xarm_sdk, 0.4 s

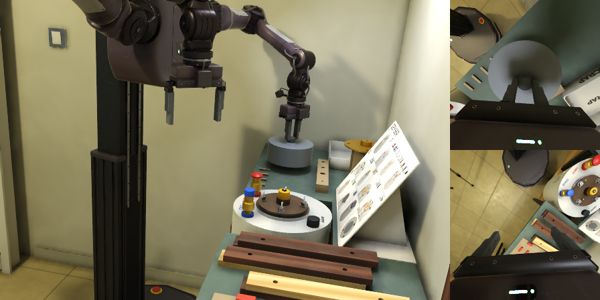R 323 -279 1158, 0 -1 -100, 58 82 -1, 110. L 346 432 945, 0 -1 -100, 50 86 -1, 30. Base. Camera 833 -1193 1430, -40 86 -31, 90 44 6
right.set_servo_cartesian([323.1, -278.8, 1158.2, -179.6, 0.3, 144.7])
right.set_gripper_position(850)
left.set_servo_cartesian([345.8, 432.2, 945.2, -179.5, 0.0, 149.8])
left.set_gripper_position(233)
base.move(0.0, 0.0, 0.0)

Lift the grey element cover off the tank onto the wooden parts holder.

right.set_servo_cartesian([323.0, -278.1, 1158.3, -179.7, 0.3, 144.7])
left.set_servo_cartesian([338.1, 459.1, 912.7, -179.9, 0.1, 150.0])
left.set_gripper_position(0)
